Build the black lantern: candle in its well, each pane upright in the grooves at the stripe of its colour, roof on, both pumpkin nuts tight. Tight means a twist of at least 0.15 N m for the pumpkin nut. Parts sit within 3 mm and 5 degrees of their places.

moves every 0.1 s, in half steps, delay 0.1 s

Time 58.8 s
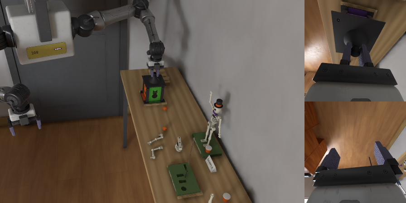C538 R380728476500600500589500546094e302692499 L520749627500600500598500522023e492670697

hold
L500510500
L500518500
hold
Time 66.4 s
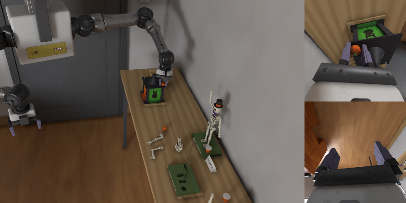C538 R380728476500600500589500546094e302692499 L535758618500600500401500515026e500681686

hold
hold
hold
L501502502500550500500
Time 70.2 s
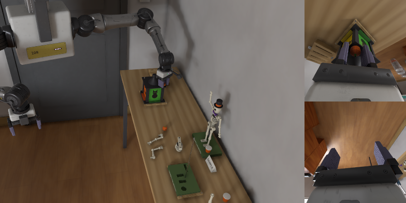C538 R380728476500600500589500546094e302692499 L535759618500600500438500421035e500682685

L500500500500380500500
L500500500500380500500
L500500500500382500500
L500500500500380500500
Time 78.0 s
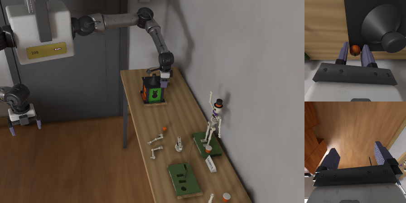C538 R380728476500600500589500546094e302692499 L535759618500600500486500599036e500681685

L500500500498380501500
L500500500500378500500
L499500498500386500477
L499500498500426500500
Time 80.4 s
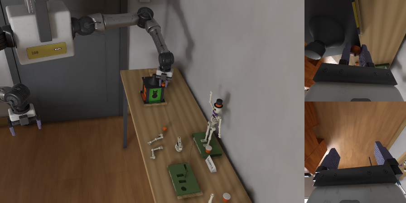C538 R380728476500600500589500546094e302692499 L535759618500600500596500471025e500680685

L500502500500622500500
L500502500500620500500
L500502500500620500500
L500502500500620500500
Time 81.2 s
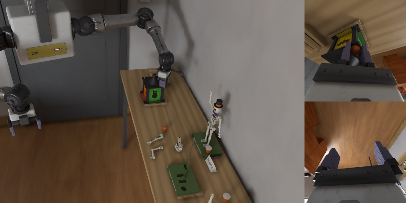C538 R380728476500600500589500546094e302693499 L535760618500600500451500413025e500681685

L500500500500532500500
hold
hold
hold
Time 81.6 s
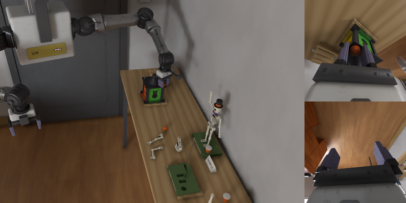C538 R380728476500600500589500546094e302693499 L535760618500600500425500434035e500681685

L500500500
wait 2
L500500500500450500500
L500500500500400500500
L500500500500380500500
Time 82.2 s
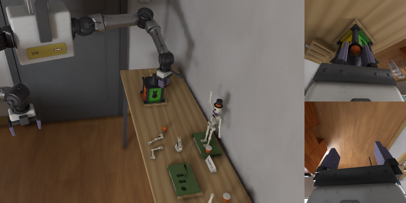C538 R380728476500600500589500546094e302693499 L535760618500600500443500418035e500681685

L500500500500380500500
L500500500500380500500
L500500500500380500500
L500500500500380500500
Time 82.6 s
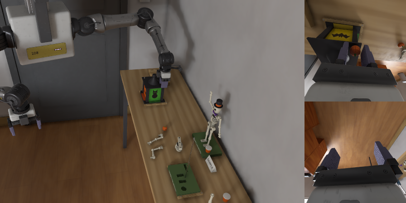C538 R380728476500600500589500546094e302693499 L535760618500600500528500404035e500681685

L500500500500380500500
L500500500500378500500
L500500500500380500500
L500500500500380500500
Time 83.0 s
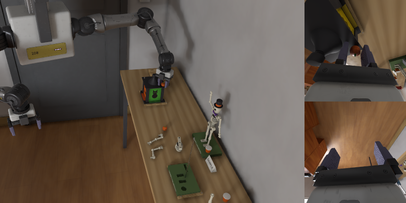C538 R380728476500600500589500546094e302693499 L535760618500600500592500461035e500681685

L500500500500380500500
L500500500500380500500
L500500500500380500500
L500500500500378500500
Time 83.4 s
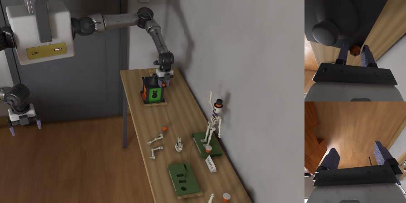C538 R380728476500600500589500546094e302693499 L535760618500600500588500547035e500681685

L500500500500378500500
L500500500500380500500
L500500500500380500500
L500500500500380500500
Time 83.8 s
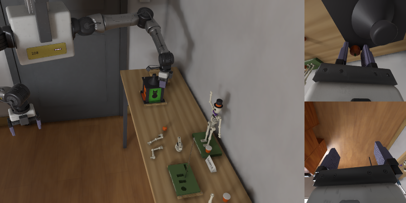C538 R380728476500600500589500546094e302693499 L535760618500600500519500598035e500681685

L500500500500380500500
L500500500500380500500
L500500500500378500500
L500500500500378500500
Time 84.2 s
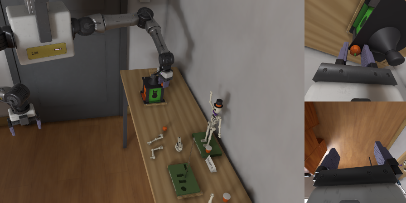C538 R380728476500600500589500546094e302693499 L535760618500600500436500577035e500681685

L500500500500388500477
L500500500500428500500
L500500500500470500500
hold
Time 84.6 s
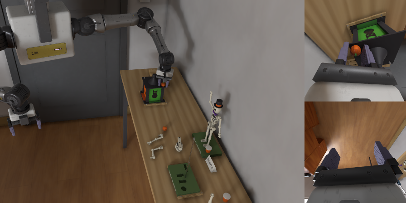C538 R380728476500600500589500546094e302693499 L535760618500600500402500522035e500681685

L500502500499508498500
L500502500500550500500
Re501500502 L500500500500594500500e499508503
L500500500500616500500
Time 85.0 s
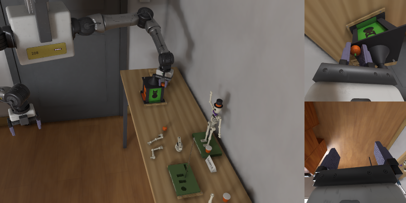C538 R379728476500600500589500546094e302693499 L535760618500600500410500543025e500681685

L500500500500624500500
L501500502500622500500
L501500502500620500500
L501500502500620500500
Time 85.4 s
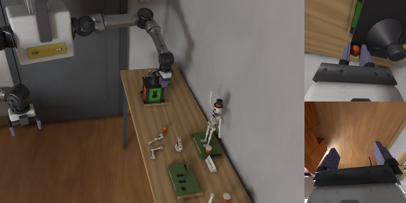C538 R380728476500600500589500546094e302693499 L535760618500600500476500597025e500682685

L500500500500620500500
L500500500500620500500
L500500500500622500500
L500500500500622500500
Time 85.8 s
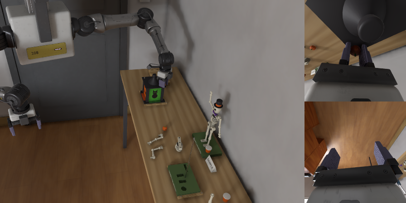C538 R380728476500600500589500546094e302693499 L535760618500600500560500580025e500682685

L500500500500620500500
L500500500500620500500
L500500500500622500500
L500500500500620500500
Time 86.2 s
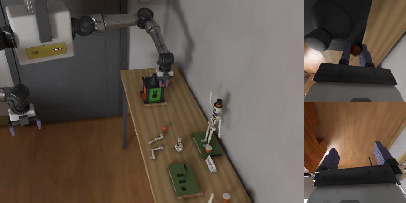C538 R380728476500600500589500546094e302693499 L535760618500600500600500503025e500681685

L500500500500620500500
L500500500500620500500
L500500500500622500500
L500500500500622500500
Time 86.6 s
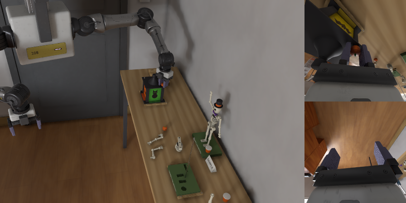C538 R380728476500600500589500546094e302693499 L535760618500600500566500424025e500681685

L500500500500620500500
L500500500500620500500
L500500500500620500500
L500500500500620500500
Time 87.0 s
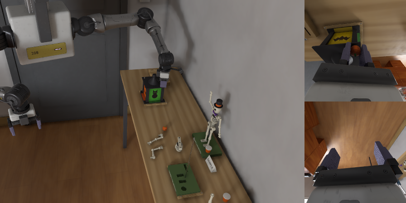C538 R380728476500600500589500546094e302693499 L535760618500600500482500402025e500681685

L500500500500614500510
L500500500500574500500
L500500500500530500500
hold
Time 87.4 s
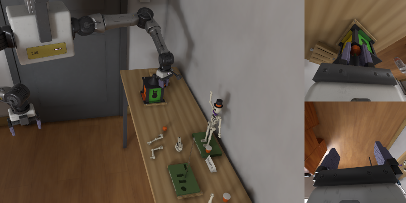C538 R380728476500600500589500546094e302693499 L535760618500600500426500433025e500681685

hold
hold
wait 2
L500500500500454500500
L500500500500410500500
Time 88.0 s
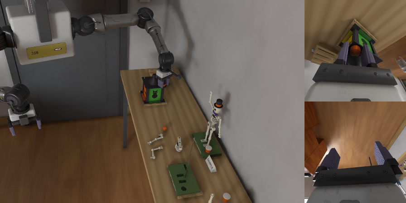C538 R380728476500600500589500546094e302693499 L535760618500600500425500434035e500681685

L500500500500390500500
L500500500500388500500
L500500500500388500500
L500500500500388500500
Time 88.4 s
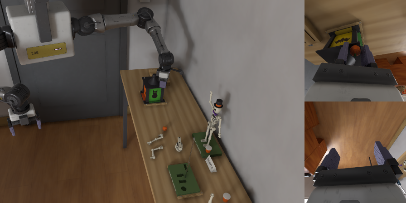C538 R380728476500600500589500546094e302693499 L535760618500600500489500401035e500681685

L501502502500388500500
L501502502500388500500
L500500500500388500500
L500498500500390500500
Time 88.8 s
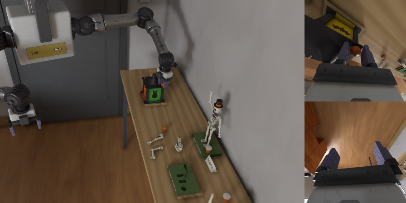C538 R380728476500600500589500546094e302693499 L535760618500600500566500425035e500681685

L500500500500390500500
L500500500500388500500
L499500498500388500500
L500500500498388501500
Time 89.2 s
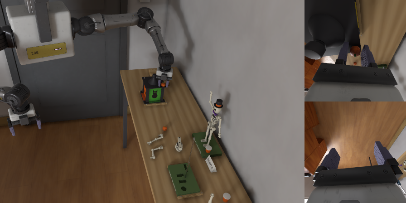C538 R380728476500600500589500546094e302693499 L535760618501600500600499497035e500681685

L500500500498388501500
L500500500501388502500
L500500500501388502500
L500500500500388500500
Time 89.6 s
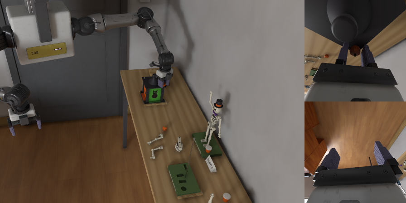C538 R380728476500600500589500546094e302693499 L535760618500600500570500571035e500681685

L500500500500388500500
L500500500500390500500
L500500500500388500500
L500500500500388500500
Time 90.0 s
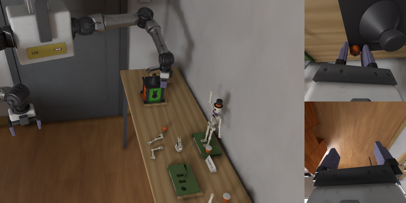C538 R380728476500600500589500546094e302693499 L535760618500600500496500600035e500681685

Re501500502 L500500500500388500500e499506503
L500500500500396500477
L499500498500432500500
L500502500500472500500
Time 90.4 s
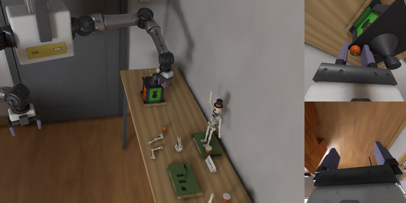C538 R380728476500600500589500546094e302693499 L535760618500600500425500566035e500681685

hold
L500498500500508500500
L500498500500546500500
L500498500500588500500
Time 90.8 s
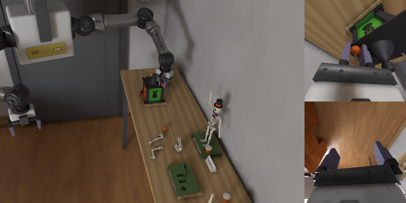C538 R379728476500600500589500546094e302693499 L535760618500600500418500558025e500682685

L500498500500610500500
L501498502500614500500
L501498502500614500500
L500498500500612500500
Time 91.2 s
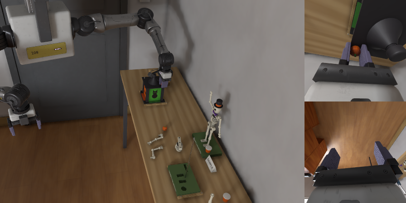C538 R379728476500600500589500546094e302693499 L535760618500600500478500597025e500682685

L500498500500612500500
L500498500500614500500
L500498500500614500500
L500498500500614500500
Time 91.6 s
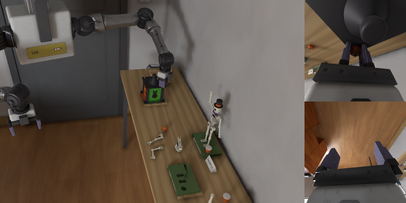C538 R379728476500600500589500546094e302693499 L535760618500600500557500582025e500681685

L502498499500612500500
L502498499500612500500
L501498502500614500500
L501498502500614500500
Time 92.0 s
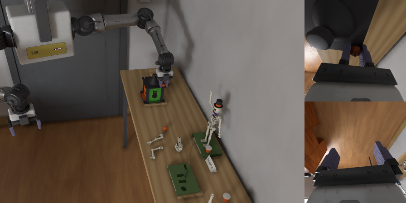C538 R379728476500600500589500546094e302693499 L535760618500600500599500513025e500681685

L500498500500614500500
L500498500500614500500
L500498500500614500500
L500498500500606500500
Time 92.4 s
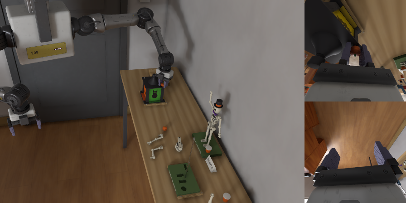C538 R379728476500600500589500546094e302693499 L535760618500600500576500435025e500681685

L500498500500566500500
L500498500500524500500
hold
hold
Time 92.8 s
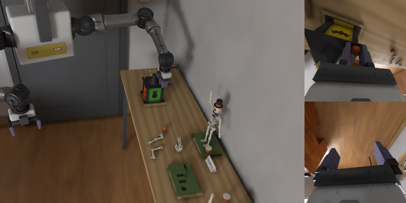C538 R379728476500600500589500546094e302693499 L534760618500600500535500406025e500681685

hold
hold
hold
L501496502
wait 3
L500498500500528500500
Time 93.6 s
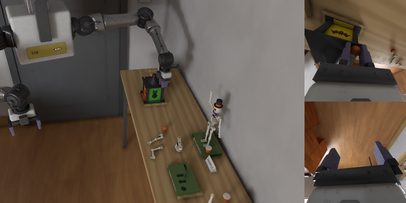C538 R379728476500600500589500546094e302693499 L534760618500600500535499406025e500681685

L500498500500554500500
L502498499500564500500
L502498499500564500500
L501498502500566500500
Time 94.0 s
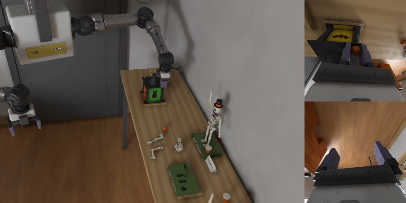C538 R379728476500600500589500546094e302693499 L534760618500600500505500400026e500681685

L501496502500566500500
L501498502500566500500
L501500502500562500500
L501500502502540499500
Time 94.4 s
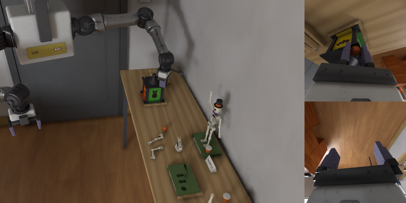C538 R379728476500600500589500546094e302693499 L535760618500600499459499409026e500681685

hold
L499498503500504500500
hold
hold
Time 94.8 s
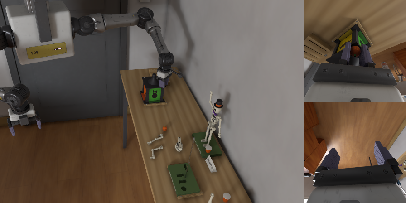C538 R380728476500600500589500546094e302693499 L535760618500600500444500417026e500681685

hold
L500500500500500500510
hold
hold
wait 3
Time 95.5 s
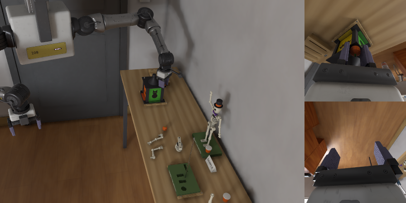C538 R380728476500600500589500546094e302693499 L535760618500600500444500417035e500681685

L500488500
L500468500
L501456491500498500508
L501456472500492500500
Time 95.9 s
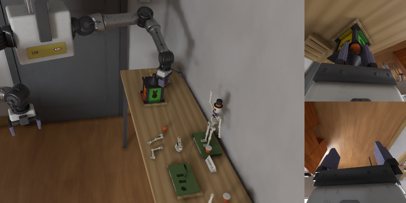C538 R379728476500600500589500546094e302693499 L534757618500600500444500417036e500679686

L501474445500470500500
L504496418500436500500
L504512406501410502500e525576428
L503518408500398500500e519570424
